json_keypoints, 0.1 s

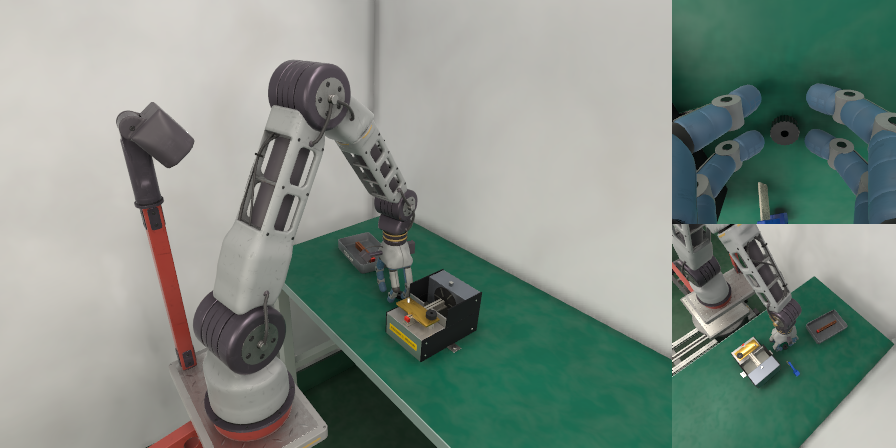R 753 88 28, 1 0 -100, 25 97 0, 30, tips 19 -23 147, 18 23 147, -18 23 147, -18 -23 147. Base. Camera 118 -625 715, 48 74 -46, 83 -56 -3
{"arm": {"points": [751.7, 88.5, 147.8, 746.8, 63.8, 27.8, 759.5, 112.4, 27.8], "thumb": [18.7, -22.9, 146.9], "index": [18.4, 23.4, 146.6], "middle": [-18.4, 23.3, 146.6], "ring": [-18.4, -23.4, 146.5]}, "base": [0.0, 0.0, 0.000]}

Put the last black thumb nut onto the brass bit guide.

{"arm": {"points": [751.5, 88.5, 136.8, 746.8, 63.9, 16.8, 759.6, 112.4, 16.8], "thumb": [18.7, -23.5, 146.9], "index": [18.4, 23.7, 146.6], "middle": [-18.4, 23.9, 146.5], "ring": [-18.4, -23.2, 146.5]}, "base": [0.0, -0.1, -0.001]}
